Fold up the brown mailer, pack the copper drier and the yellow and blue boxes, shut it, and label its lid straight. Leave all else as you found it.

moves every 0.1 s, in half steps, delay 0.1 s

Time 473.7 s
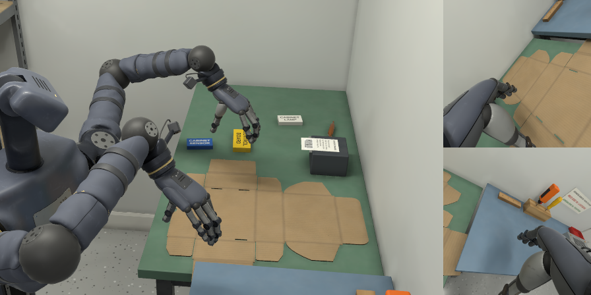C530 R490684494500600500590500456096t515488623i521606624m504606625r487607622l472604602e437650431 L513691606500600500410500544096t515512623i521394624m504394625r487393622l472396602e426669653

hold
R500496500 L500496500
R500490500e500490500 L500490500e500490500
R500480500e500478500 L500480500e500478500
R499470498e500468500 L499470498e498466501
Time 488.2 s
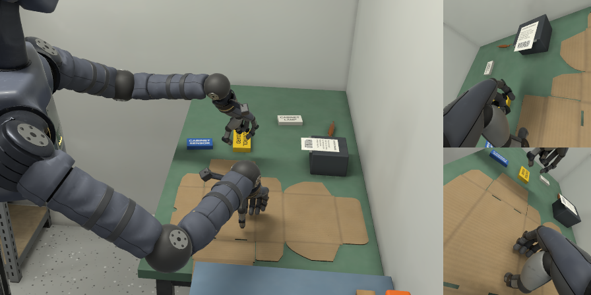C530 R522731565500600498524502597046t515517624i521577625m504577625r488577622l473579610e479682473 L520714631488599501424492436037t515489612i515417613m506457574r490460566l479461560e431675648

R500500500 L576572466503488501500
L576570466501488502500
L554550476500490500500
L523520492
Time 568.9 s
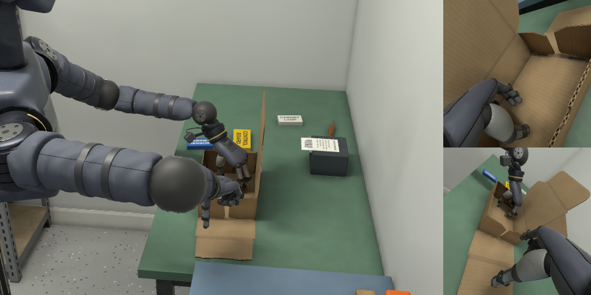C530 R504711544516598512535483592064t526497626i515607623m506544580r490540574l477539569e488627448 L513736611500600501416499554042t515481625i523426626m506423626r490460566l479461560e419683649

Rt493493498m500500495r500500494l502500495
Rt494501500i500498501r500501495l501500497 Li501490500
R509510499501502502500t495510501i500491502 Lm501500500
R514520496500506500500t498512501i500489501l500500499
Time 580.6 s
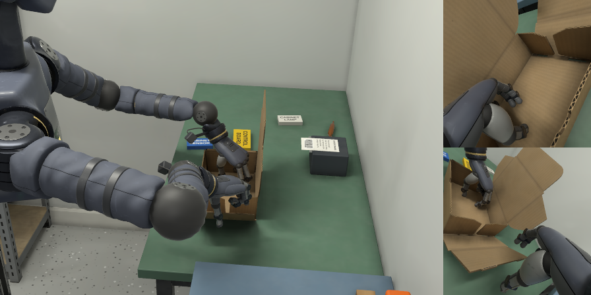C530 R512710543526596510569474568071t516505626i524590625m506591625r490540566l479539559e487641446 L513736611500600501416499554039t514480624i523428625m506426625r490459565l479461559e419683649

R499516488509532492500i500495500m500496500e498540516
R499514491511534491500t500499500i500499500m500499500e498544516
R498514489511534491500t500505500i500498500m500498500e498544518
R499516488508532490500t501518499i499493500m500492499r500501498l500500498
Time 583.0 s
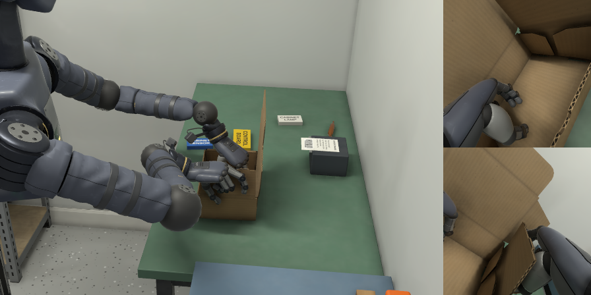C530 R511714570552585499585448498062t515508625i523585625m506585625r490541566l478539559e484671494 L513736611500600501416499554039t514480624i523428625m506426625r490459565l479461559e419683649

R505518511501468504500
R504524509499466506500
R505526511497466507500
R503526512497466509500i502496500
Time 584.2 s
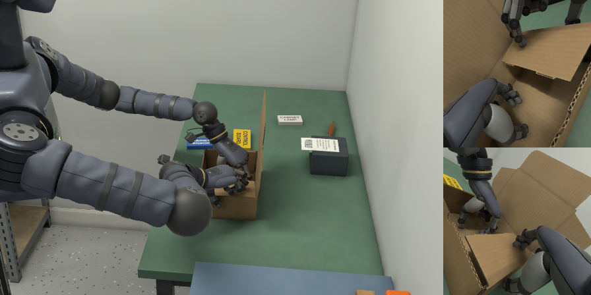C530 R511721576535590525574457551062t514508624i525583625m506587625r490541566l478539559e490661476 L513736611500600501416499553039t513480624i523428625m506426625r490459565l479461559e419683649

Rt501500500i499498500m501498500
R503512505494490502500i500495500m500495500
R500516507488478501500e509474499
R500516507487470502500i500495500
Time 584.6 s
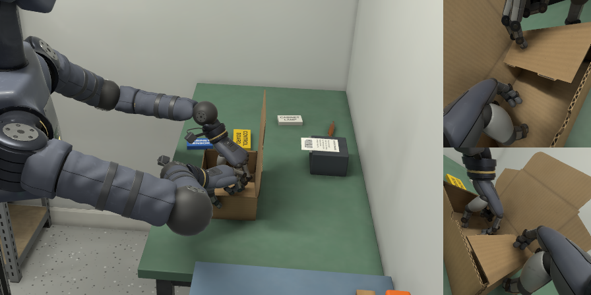C530 R511721577534591524571458557061t515508624i524581625m506586625r490541566l478539559e490661476 L513736611500600501416499554039t513480624i523428625m506426625r490459565l479461559e419683649

R500516507485466503500i500495500m500501500
R500518507484468501500i500495500
R498516508483468499500t500503500i500499500m500499500
R496516508482468498500t500508500i500497500m500495500r500500499l501500499
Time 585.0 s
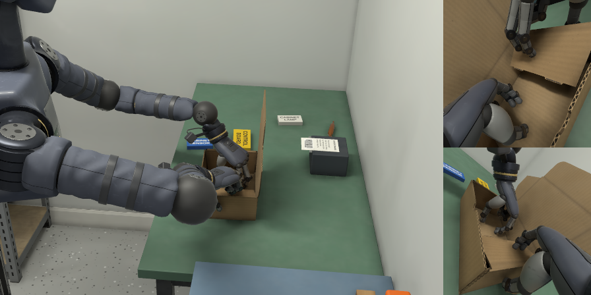C530 R509724578529593522555465576059t515508624i524577625m506586625r490541566l478539559e492654476 L513736611500600501416499554039t514480624i523428625m506426625r490459565l479461559e419683649

R494516506482468495500r500500498l501500498e508460523
R494518506481470493500t500507500i500495500m500495500r500500497e507458529
R494518506479470494500t500505500i500493500m500496500e505466526
R494518506481470496500t500505499i500493499m500496499e503476522
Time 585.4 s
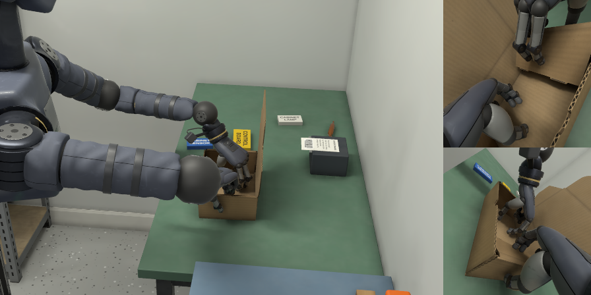C530 R508727578529594516534475591049t515515625i524577625m506580625r490540564l479539558e494646480 L513736611500600501416499554039t514480624i523428625m506426625r490459565l479461559e419683649

R494516506482470495500t501505499i500493499m500496499e502478521
R497514502484478494500t502506499i500494499m500496499e501482519
R501510497487492494500t502506500i500495500m500497500l500501499e500488514
R504508495488500493500t502507499i500494499m500497500e499496510
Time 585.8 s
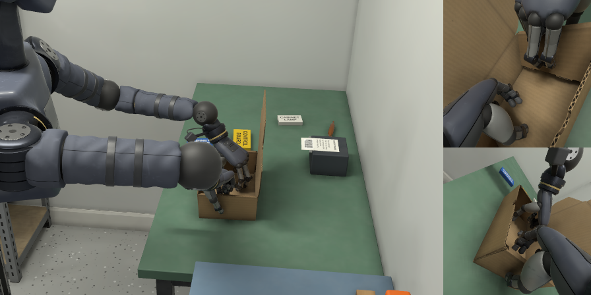C530 R506729578531595509516485598040t515519624i524572625m506575624r490540563l479539557e494641485 L513736611500600501416499554039t514480624i523428625m506426625r490459565l479461559e419683649

R506506491488502493500i499493499m500497500r500500499e500496507
R506506491489502495500t501505499i499492499m500497500e500494507
R506504491489502498500t500503500e500492507
R506504494i500494499
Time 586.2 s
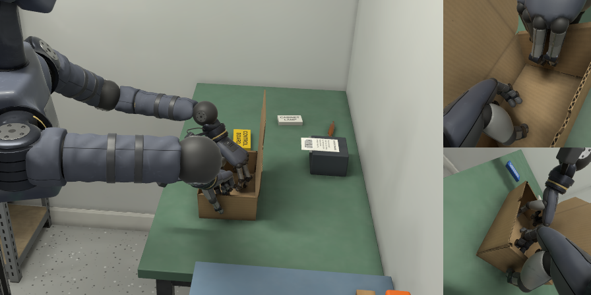C530 R506729577535593501516493598031t516525623i524570625m506572624r490541562l479540556e494639487 L513736612500600501416499554039t514480624i523428625m506425625r490459565l479461559e419683649

Rt499502500i500494499m500498500
hold
Rt500502500i499494499m500498500
Rt500502500i499494499
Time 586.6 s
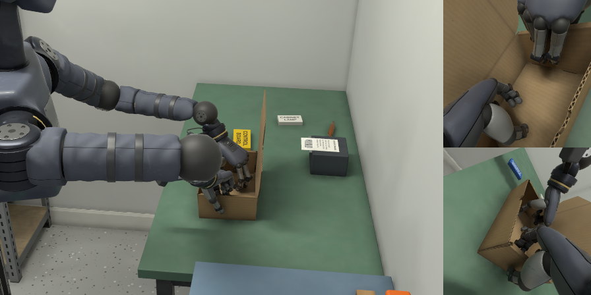C530 R506729576536593499516495599028t515527623i524568625m506570624r490541562l479540556e494639487 L513736612500600501416499554039t514480624i523428625m506425625r490459565l479461559e419683649

Ri499494499m500498500
R504502502500500500500t500502500i499493499 L504504502500500500500
hold
R504502499t500504500i499493499m500498500
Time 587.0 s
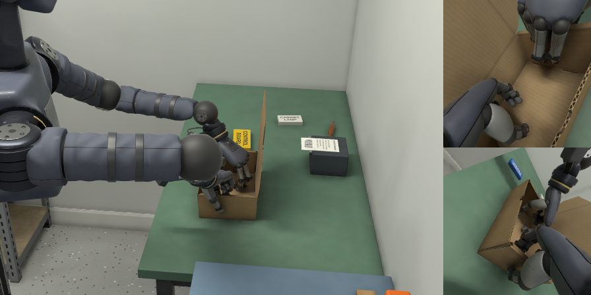C530 R506729576536593499515495599025t515527623i524566625m506568624r490541562l479540556e494639488 L514736612500600502416499554040t515480625i524427625m506425625r490459565l479461559e419683649

Rt500507499m500497500 L499504498i500498500
Rt501508499i500493499m500497500
Rt501510497i499492498m500496499r499500500l500500499
Rt501511497i499491498m500496499r499501499 L500508500
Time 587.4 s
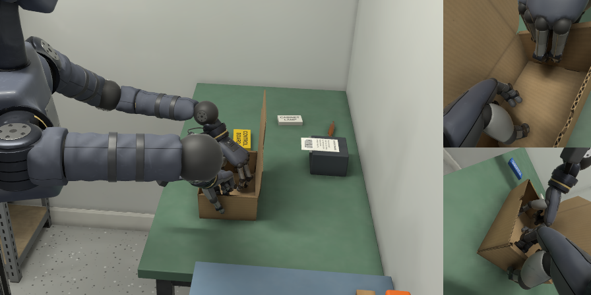C530 R507729576536593499516495599021t515528624i524564626m506565624r490541562l479540556e494639487 L514736612500600501416499553040t515480625i524425625m506425625r490459565l479461559e419683649

R499502498t501512497i499491498m500496499r500501498l500500498 L494524499499500503500
R498502497501502502500t501513497i499490498m500496499r500501498e500514486 L489538498
Rt501514496i499489497m500495498 L489540498499502503500
Rt502515496i498487496m500493498r500500499l500500499
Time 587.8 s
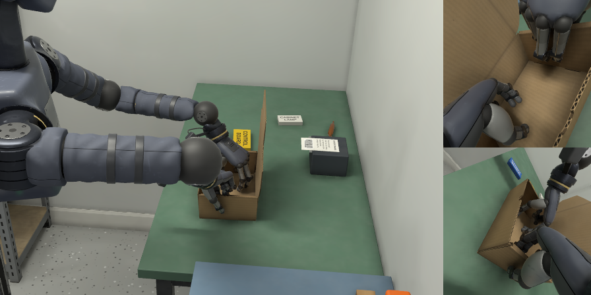C530 R506729575535594499517494598020t515530623i524564626m506565624r490542560l479540555e494640486 L514736611500600501415500553041t514480624i523425625m506425625r490459565l479461559e419683648

R500502500t502515496i498486496m500492498 L490540499
Rt502517495 Lt501500500
R500502500501500502500t503518494i498486495m500492497
R501502497507500500500t503519493i497485495
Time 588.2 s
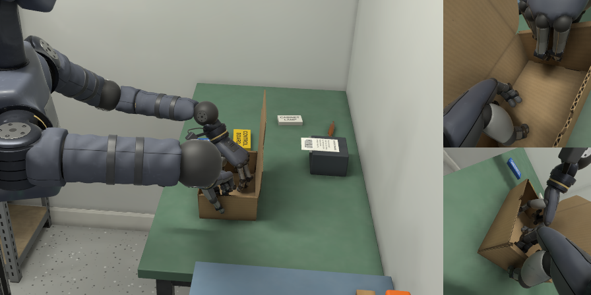C530 R506729575536593500517494598018t515531624i524563626m506564625r490541559l478540554e494640486 L514736611500600501416500554041t514481624i523425625m506425625r490459565l479461559e419683648

R500502493514500500500t503520493m499491496 Lt501497500i500501500m500501500r500500499l500500499
R499500491517498501500 Lt501494500i500502500m500502500r500500497l500500498
R501500490517500501500t503520492i498483494m499489495r500501499 Lt501493500i500503501l501500497
Rt504520492i498482493m500487494l500501499 Lm500503500r500500497
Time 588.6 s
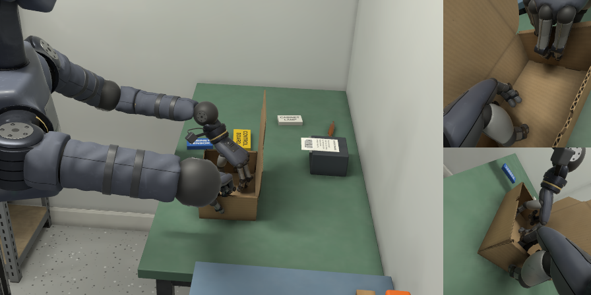C530 R506729575536593509516484597017t515533623i524564627m506565625r490541559l478540554e493646479 L514736611500600501416500554041t514481624i523425625m506426625r490459563l478461558e419683648

R502500496503500501500 Lr500500497l501499498
Rt504521492i496480493m499485494r500500499 Lt501495500m501500500l500500498
Rt504522491 Lt501496500i500502500r500499498l500499498
R501498497503500501500t504523490i496480492m499485493l501500499 Lt501498500i500501500m500498500
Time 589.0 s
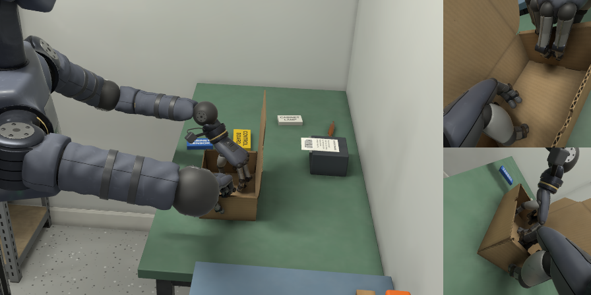C530 R506729574536592512516481597016t515533623i525564626m506565625r490542558l478541553e493649475 L514736611501600500416501554039t514481624i523425625m506428625r490459560l479460555e419683648

R502498496512500499500t505524490i496479492m500484493r500500499 Lt501499500r499500501l500500501
R502498496520500501500t505525489m499484492 Lm500498500r499500502l500500502
R501498494524500501500t505526489i496480492 Lr500501503l500501503
R501500494523500499500t505528488m499485492r499500499l500501499 Li501500500
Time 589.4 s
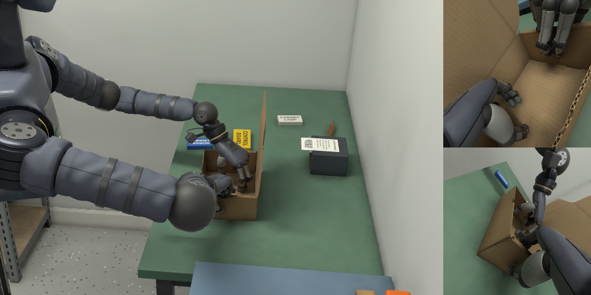C530 R506729574536591521516472595014t515533623i523561626m506563625r490543558l479541552e491654471 L514736611501600500416500554041t514481624i523426625m506426625r490459561l478460556e419683648

Lt501497500i501501500m500501500
R503500498506502501500t506528487m500484492r500500498 Lt501495500i500502500r500500499l500500499
Lt501494500m500502500r500499498l501499498
Li500503500m500502500r500500497
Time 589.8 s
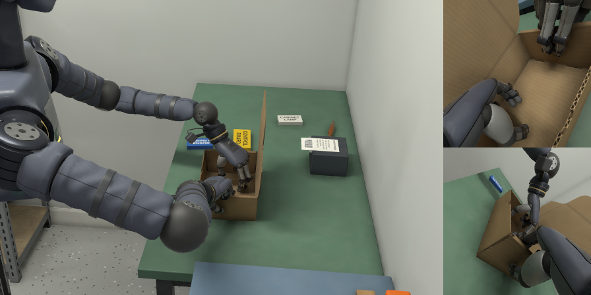C530 R506729574537589527516465592013t515534623i523561626m507563625r490543558l478542551e488662465 L514736611501600500416500554041t514481623i523425625m506426625r490460562l478461556e419683648

R503500501506500501500 Lr500499498l501499498
R503500498513500501500 Lr500499498l500499498
R503500498522500500500 Lt501496500i500502500
R503500498524500501500e463562462 Lm500499500r499500500
